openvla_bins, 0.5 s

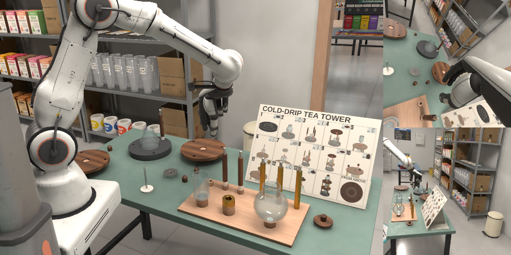R 68 3 1265, 6 91 41, -25 -38 89, 35, tips 21 38 177, 33 94 178, 9 95 178, -14 57 94, -31 55 84. Camera 731, -5 -92 -39

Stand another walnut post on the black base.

161 154 84 128 140 134 65 128 128 128 128 128 128 128 128 128 128 128 128 128 128 128
